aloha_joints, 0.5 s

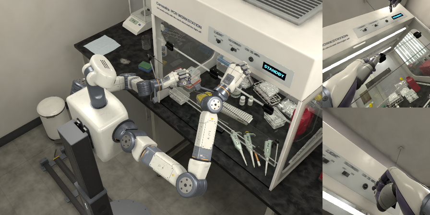R joints -39 92 84 112 53 -32 45, 519 -421 1650, 96 6 -29, 29 2 96, 0, tips 21 44 80, 18 48 125, 6 43 74, -10 40 66, -22 38 59. L joints 63 8 -64 127 -8 -84 59, 493 -117 1366, 73 -37 -58, -53 24 -81, 0, tips 65 -96 80, 23 -81 105, 4 -84 111, -13 -78 106, -31 -68 91. Torso joints 868. Camera -440 -1078 2587, 43 55 -72, 76 -65 -4
[1.107, 0.140, -1.112, 2.220, -0.144, -1.469, 1.024, 0.00, 0.065, -0.096, 0.080, 0.023, -0.081, 0.105, 0.004, -0.084, 0.111, -0.013, -0.078, 0.106, -0.031, -0.068, 0.091, -0.678, 1.611, 1.469, 1.956, 0.923, -0.554, 0.782, 0.00, 0.021, 0.044, 0.080, 0.018, 0.048, 0.125, 0.006, 0.043, 0.074, -0.010, 0.040, 0.066, -0.022, 0.038, 0.059, 0.868]

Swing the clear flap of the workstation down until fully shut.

[1.118, 0.139, -1.108, 2.190, -0.134, -1.460, 1.008, 0.00, 0.065, -0.096, 0.080, 0.023, -0.081, 0.105, 0.004, -0.084, 0.111, -0.013, -0.078, 0.106, -0.031, -0.068, 0.091, -0.654, 1.659, 1.479, 1.955, 0.882, -0.662, 0.810, 0.00, 0.021, 0.045, 0.080, 0.017, 0.048, 0.124, 0.006, 0.043, 0.074, -0.010, 0.040, 0.066, -0.022, 0.038, 0.059, 0.868]
